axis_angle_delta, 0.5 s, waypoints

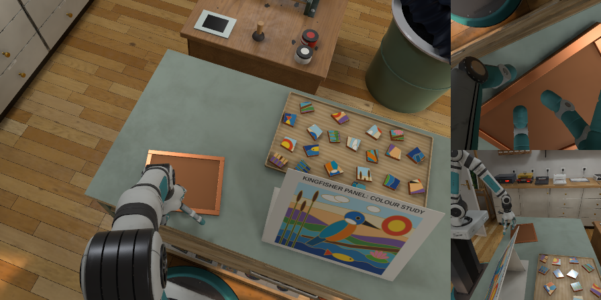R 373 144 54, 0 0 -100, 98 20 0, 40, tips 0 -30 147, 112 -36 129, 17 18 144, -22 18 144, -112 -36 129. Base. Camera 129 -85 1113, 42 11 -90, 34 -94 4

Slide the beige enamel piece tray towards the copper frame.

position: 12.6 -7.2 1.0; rotation: 0.00 0.00 -1.00 30.2; gripper: 4.0; index: 0.0 0.0 0.0; middle: 0.0 0.0 0.0; ring: 0.0 -0.1 0.0; little: 0.0 0.0 0.0
base: 0.0 0.0 0.0
